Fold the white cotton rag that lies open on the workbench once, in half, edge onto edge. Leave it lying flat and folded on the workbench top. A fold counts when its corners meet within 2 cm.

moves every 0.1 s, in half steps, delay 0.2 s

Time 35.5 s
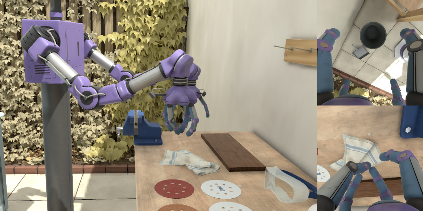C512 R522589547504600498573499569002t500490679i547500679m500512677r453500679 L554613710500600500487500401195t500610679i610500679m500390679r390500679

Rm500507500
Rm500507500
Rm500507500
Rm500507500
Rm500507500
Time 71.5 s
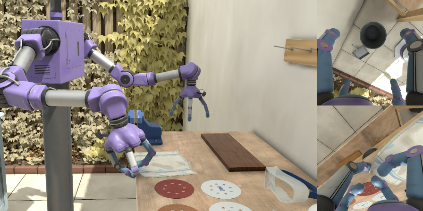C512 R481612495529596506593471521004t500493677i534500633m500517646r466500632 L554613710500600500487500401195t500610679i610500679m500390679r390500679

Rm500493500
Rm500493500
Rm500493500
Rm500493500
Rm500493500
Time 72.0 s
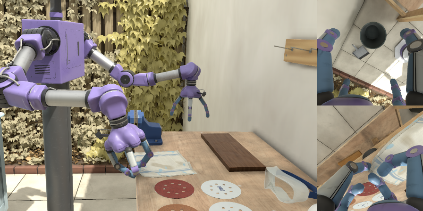C512 R481612495529596506593471521000t500493677i534500633m500505647r466500632 L554613710500600500487500401195t500610679i610500679m500390679r390500679

Rm500493499
Rm500493499
Rm500493499
Rm500493499
Rm500493499
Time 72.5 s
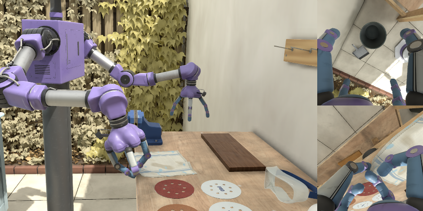C512 R481612495529596506593471521000t500493677i534500633m500495646r466500632 L554613710500600500487500401195t500610679i610500679m500390679r390500679

Rm500493498
Rm500511512
Rm500511512
Rm500512511
Rm500513511
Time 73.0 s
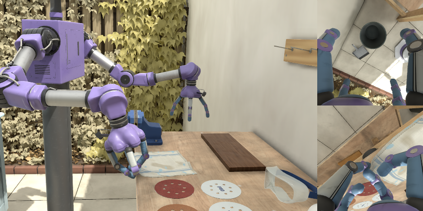C512 R481612495529596506593471521000t500491678i534500633m500496654r466500632 L554613710500600500487500401195t500610679i610500679m500390679r390500679

Rm500513510
Rm500514510
Rm500514509
Rm500515508
Rm500515508
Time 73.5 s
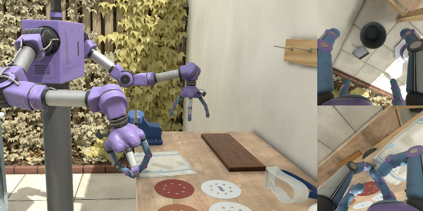C512 R481612495529596506593471521003t500493677i534500633m500515669r466500632 L554613710500600500487500401195t500610679i610500679m500390679r390500679

Rm500516507
Rm500516506
Rm500517505
Rm500517504
Rm500517504
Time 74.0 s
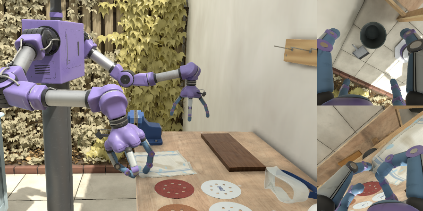C512 R481612495529596506593471521028t500493677i534500633m500540680r466500632 L554613710500600500487500401195t500610679i610500679m500390679r390500679

R494500499m500518503
R486498498m500518502
R480496497m500518501
R478496499m500518500
R484498499m500518499
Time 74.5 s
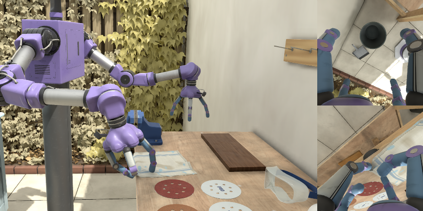C512 R478612495529596506593471521055t500493677i534500633m500567684r466500632 L554613710500600500487500401195t500610679i610500679m500390679r390500679

Rm500518498
Rm500518497
Rm500518496
Rm500514497
Rm500503497
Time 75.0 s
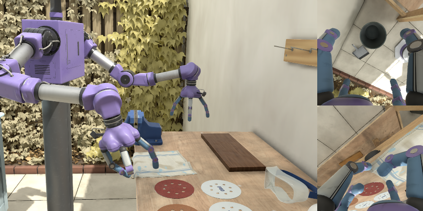C512 R476612495529596506593471521083t500493677i534500633m500595682r466500632 L554613710500600500487500401195t500610679i610500679m500390679r390500679

Rm500500498
Rm500498499
Rm500499500
hold
hold
Rm500499500
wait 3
R494510499501500494500
R490518498502500490500
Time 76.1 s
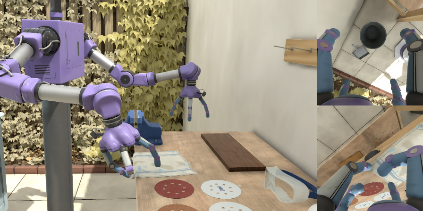C512 R476612495529596506593471521085t500493677i534500633m500597679r466500632 L554613710500600500487500401195t500610679i610500679m500390679r390500679

R490524498502500490500
R498524500
R502526500
R506522499
R510516500
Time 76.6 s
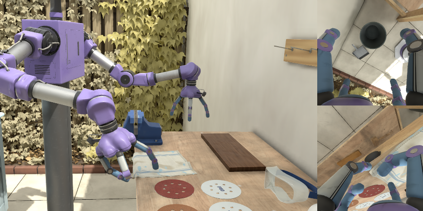C512 R475617495534594507591465521085t500493677i534500633m500597679r466500632 L554613710500600500487500401195t500610679i610500679m500390679r390500679

R516508501
R520502501500500500500
R520498503
R514492502
R508486501
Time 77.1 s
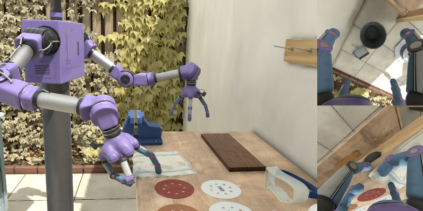C512 R479619495534594508591465521085t500493677i534500633m500597679r466500632 L554613710500600500487500401195t500610679i610500679m500390679r390500679

R504484501
R500482500
R500482500
R500482500
R504484501499500504500
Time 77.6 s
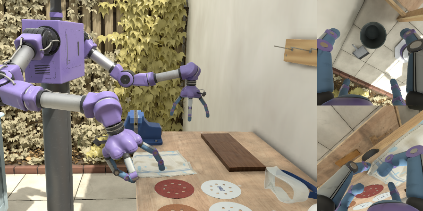C512 R480616495534594507591465521085t500493677i534500633m500597679r466500632 L554613710500600500487500401195t500610679i610500679m500390679r390500679

R504486501499500508500
R504492501
hold
R500500500
hold
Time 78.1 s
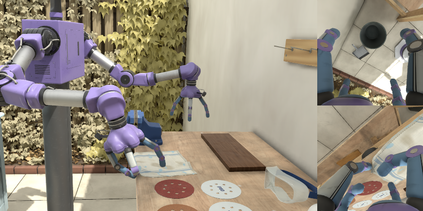C512 R481612495531595507593468521085t500493677i534500633m500597679r466500632 L554613710500600500487500401195t500610679i610500679m500390679r390500679

hold
Rm500498500
Rm500482503
hold
Rm500482502
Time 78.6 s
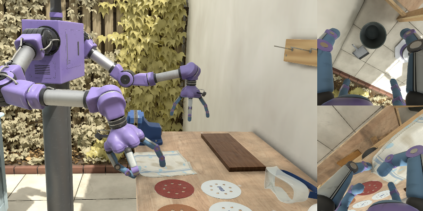C512 R481612495531595507593468521080t500493677i534500633m500592680r466500632 L554613710500600500487500401195t500610679i610500679m500390679r390500679

Rm500482500
Rm500482500
Rm500482499
Rm500483498
Rm500484498
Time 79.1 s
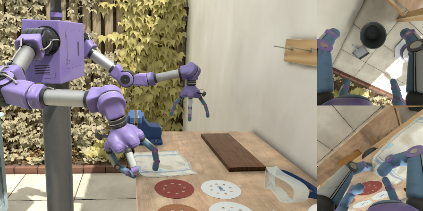C512 R481612495531595507593468521051t500493677i534500633m500563682r466500632 L554613710500600500487500401195t500610679i610500679m500390679r390500679

Rm500486498
Rm500489499
hold
hold
R490502498500500502500
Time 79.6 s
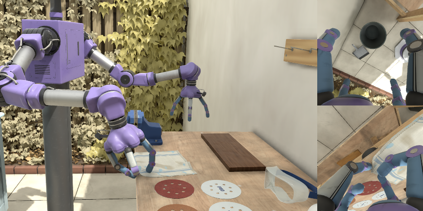C512 R481612495531595507593468521031t500493677i534500633m500543679r466500632 L554613710500600500487500401195t500610679i610500679m500390679r390500679

R480504499
R472504498500500502500
R472502498
R476502498500500502500
R480502499
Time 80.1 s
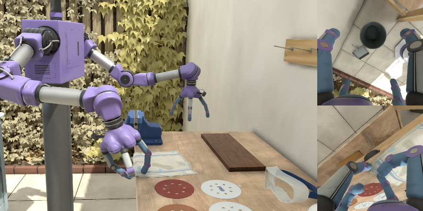C512 R476613495530595506593470521030t500493677i534500633m500542679r466500632 L554613710500600500487500401195t500610679i610500679m500390679r390500679

R486502498
hold
hold
R500500500
hold
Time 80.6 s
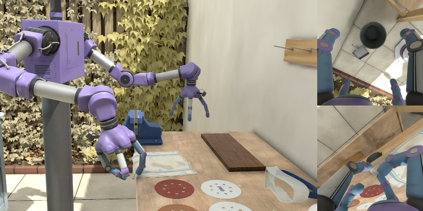C512 R473614494529595506593470521030t500493677i534500633m500542679r466500632 L554613710500600500487500401195t500610679i610500679m500390679r390500679

Rm500511501
Rm500517503
Rm500517503
Rm500517502
Rm500518501
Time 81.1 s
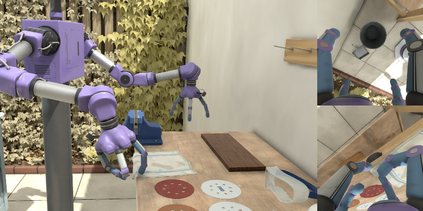C512 R473614494529595506593470521044t500493677i534500633m500557682r466500632 L554613710500600500487500401195t500610679i610500679m500390679r390500679

Rm500518500
Rm500518499
Rm500518498
Rm500517498
Rm500513498
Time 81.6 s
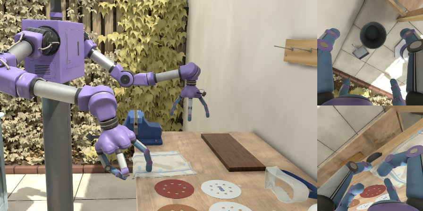C512 R473614494529595506593470521071t500493677i534500633m500583682r466500632 L554613710500600500487500401195t500610679i610500679m500390679r390500679

Rm500509499
Rm500507500
Rm500506500
R500502500m500506500
R502512500501500496500m500506499
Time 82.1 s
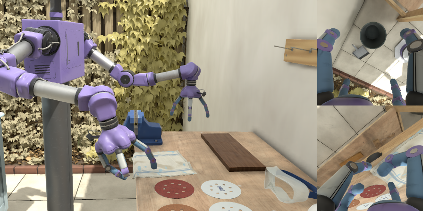C512 R473614494529595506593470521088t500493677i534500633m500600680r466500632 L554613710500600500487500401195t500610679i610500679m500390679r390500679

R504524501501500492500m500506499
R506530501504500490500m500506499
R508528501504500490500
R514518502501500492500
R518508503
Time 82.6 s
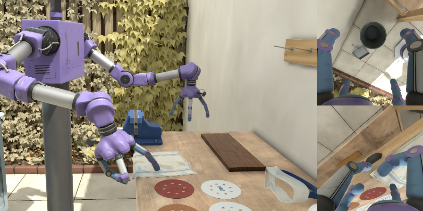C512 R474620495535593508591464520097t500493677i534500633m500610679r466500632 L554613710500600500487500401195t500610679i610500679m500390679r390500679

R522502501
R522500501
R516496501
R512488502
R504484501
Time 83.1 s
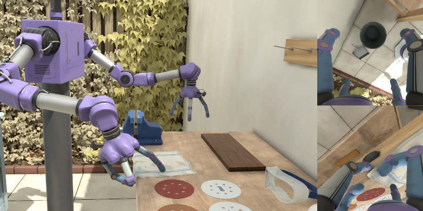C512 R479620495536593508591463520098t500493677i534500633m500610679r466500632 L554613710500600500487500401195t500610679i610500679m500390679r390500679

R502482500
R500482500
R500482500
R502484500499500506500
R504486501498500512500
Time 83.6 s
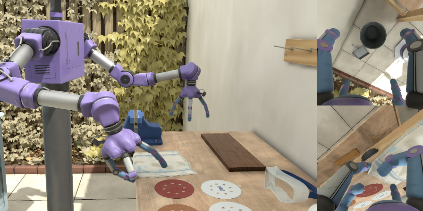C512 R480615495536593508591463520098t500493677i534500633m500610679r466500632 L554613710500600500487500401195t500610679i610500679m500390679r390500679

R506490501498500510500
hold
hold
hold
hold
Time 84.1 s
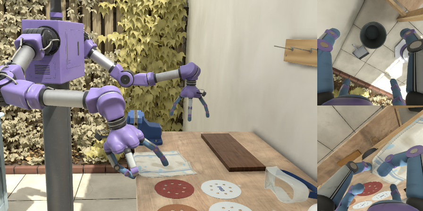C512 R480613495531595507593468521098t500493677i534500633m500610679r466500632 L554613710500600500487500401195t500610679i610500679m500390679r390500679

Rm500495501
Rm500482505
Rm500482505
Rm500482504
Rm500482503
Rm500482502
Rm500482501
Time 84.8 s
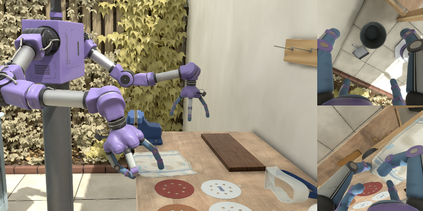C512 R480613495531595507593468521074t500493677i534500633m500586685r466500632 L554613710500600500487500401195t500610679i610500679m500390679r390500679

Rm500482500
Rm500482499
Rm500482498
Rm500482498
Rm500482497
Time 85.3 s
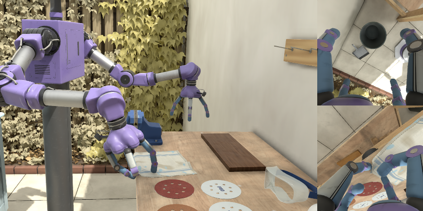C512 R480613495531595507593468521046t500493677i534500633m500558685r466500632 L554613710500600500487500401195t500610679i610500679m500390679r390500679

Rm500484496
Rm500486497
Rm500493501
Rm500493501
Rm500493500
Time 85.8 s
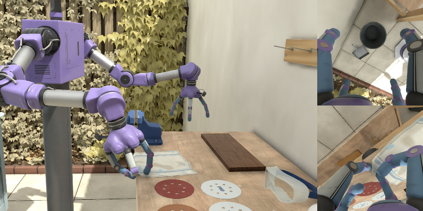C512 R480613495531595507593468521023t500493677i534500633m500535681r466500632 L554613710500600500487500401195t500610679i610500679m500390679r390500679

Rm500493500
Rm500492500
Rm500492500
Rm500491498
Rm500489497
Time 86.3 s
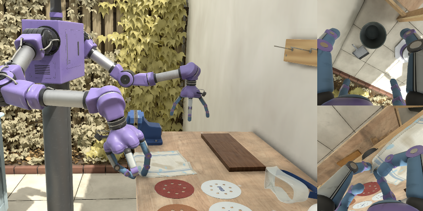C512 R480613495531595507592468521014t500493677i534500633m500526683r466500632 L554613710500600500487500401195t500610679i610500679m500390679r390500679

Rm500488496
Rm500488496
Rm500488496
Rm500490496
hold
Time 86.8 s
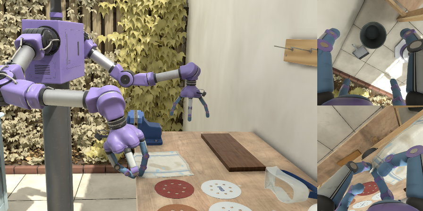C512 R481613495531595507592468521000t500492677i534500633m500513679r466500632 L554613710500600500487500401195t500610679i610500679m500390679r390500679

R498504500
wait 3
R506492501499500506500
R516478502498498512500
R526468504498496514500m500494497
R528464502496496514500
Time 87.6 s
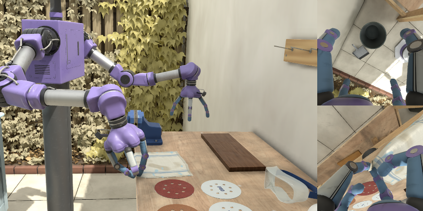C512 R482611496528596507593472522000t500491678i534500633m500511679r466500632 L554613709500600500487500401195t500610679i610500679m500390679r390500679

R536456504496492515500
R544452505495488517500
R549450508493480517500
R550452506491472517500
R552454506491468517500
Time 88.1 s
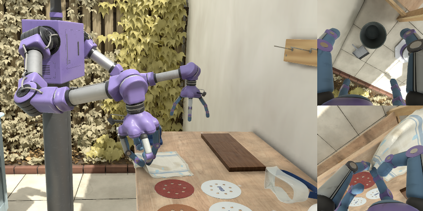C512 R491600497514599505594485532000t500491678i534500633m500511679r466500632 L554613710500600500487500401195t500610679i610500679m500390679r390500679

R551458508491466517500
R541464507492470515500
R530474505492478511500
R516486502
hold
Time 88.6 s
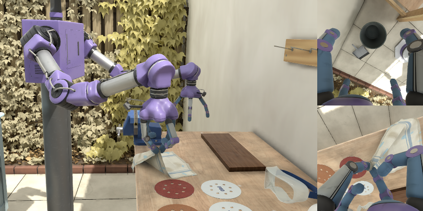C512 R501590498501600501583499556000t500491678i534500633m500511679r466500632 L554613710500600500487500401195t500610679i610500679m500390679r390500679

hold
hold
hold
R518502501500498500500
R538506504500494500500
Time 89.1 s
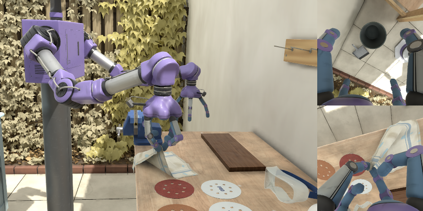C512 R502589498500600500583500556000t500491678i534500633m500511679r466500632 L554613710500600500487500401195t500610679i610500679m500390679r390500679

R552512506500494500500
R554518504500496500500
R554528504
R550534506
R542536505498506500500
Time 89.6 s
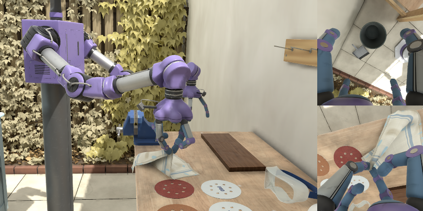C512 R514593499499600501580500559000t500491678i534500633m500511679r466500632 L554613710500600500487500401195t500610679i610500679m500390679r390500679

R536534504498512498500
R532530505498514498500
R526524504498512498500
R516514502
R508506501498502500500
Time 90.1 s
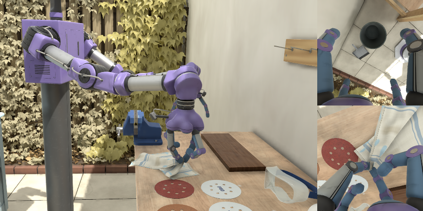C512 R522601501500600501585500552000t500491678i534500633m500511679r466500632 L554613710500600500487500401195t500610679i610500679m500390679r390500679

hold
hold
hold
R500502500
R508508501500506500500
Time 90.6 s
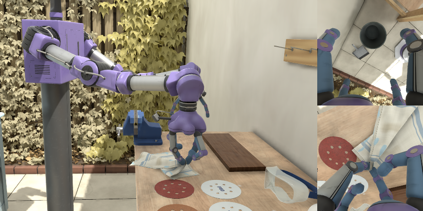C512 R523602501500600500586500552000t500491678i534500633m500511679r466500632 L554613710500600500487500401195t500610679i610500679m500390679r390500679

R517516505500512498500
R523518508497516495500
R523520510495516493500
R521522507495514493500
R517522505497514493500
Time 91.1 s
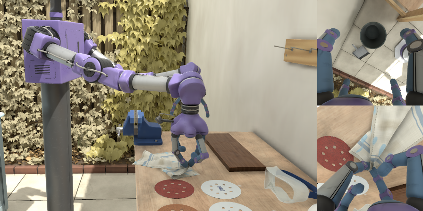C512 R528607503503600498591498541000t500491678i534500633m500511679r466500632 L554613710500600500487500401195t500610679i610500679m500390679r390500679

R516518502497512493500
R514516504497510493500
R508510501499506496500
R502504500
hold
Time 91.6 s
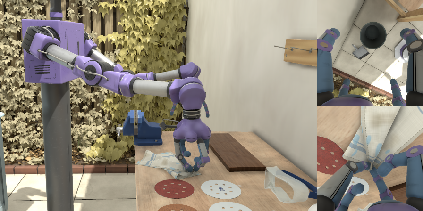C512 R531610504507600496594495534000t500491678i534500633m500511679r466500632 L554613710500600500487500401195t500610679i610500679m500390679r390500679

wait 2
Rm500507501
hold
Rm500507501
Rm500507501
Rm500507500
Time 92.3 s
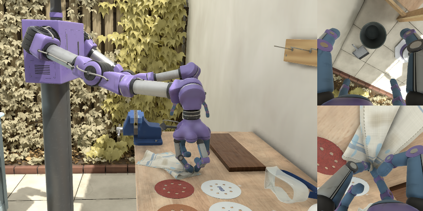C512 R531610504507600496594495534004t500492677i534500633m500516679r466500632 L554613710500600500487500401195t500610679i610500679m500390679r390500679

Rm500507500
Rm500507500
Rm500507500
Rm500507500
Rm500507499
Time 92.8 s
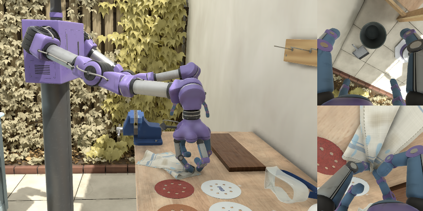C512 R531610504507600496594495534013t500493677i534500633m500526679r466500632 L554613710500600500487500401195t500610679i610500679m500390679r390500679

Rm500507499
Rm500508499
Rm500510500
R504502501
R514502502498500498500
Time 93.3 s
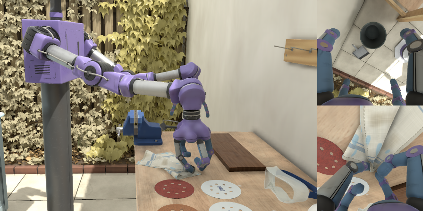C512 R531610504507600496594495534024t500493677i534500633m500536678r466500632 L554613710500600500487500401195t500610679i610500679m500390679r390500679

R520502503497500495500
R522500501495500493500
R522502501495500491500
R522502501495500493500
R516502501497500495500
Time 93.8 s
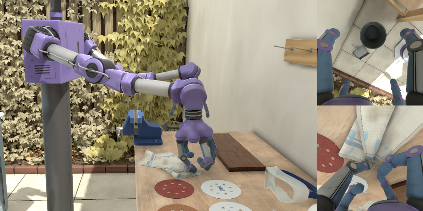C512 R535611504511599494594492534030t500493677i534500633m500542679r466500632 L554613710500600500487500401195t500610679i610500679m500390679r390500679

hold
hold
R500500500
hold
hold
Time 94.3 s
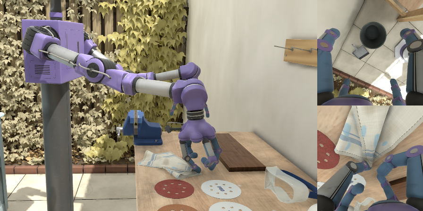C512 R538611504513599492594490534030t500493677i534500633m500542679r466500632 L554613710500600500487500401195t500610679i610500679m500390679r390500679

hold
R500484498
R498468500
R489456502503502505500
R475460504508506511500
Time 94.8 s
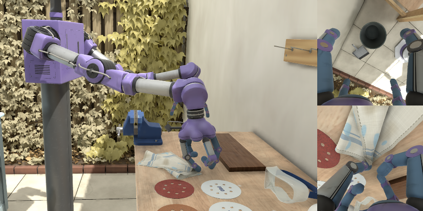C512 R537607504513599492594490534030t500493677i534500633m500542679r466500632 L554613710500600500487500401195t500610679i610500679m500390679r390500679

R458470508510508514500
R441486513508510511500
R427498515508512511500
R421498514508514511500
R425500514507514509500
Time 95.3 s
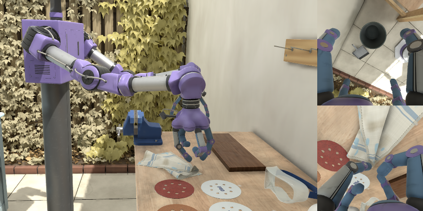C512 R525601506504600497596497526030t500493677i534500633m500542679r466500632 L554613710500600500487500401195t500610679i610500679m500390679r390500679

R429506513503514505500
R450520510504510503500
R473536504
R494542501
R498538500
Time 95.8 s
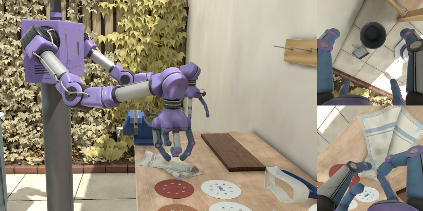C512 R511605509501600499599499517030t500493677i534500633m500542679r466500632 L554613710500600500487500401195t500610679i610500679m500390679r390500679

R500526502
R500522502
R500514500
hold
hold
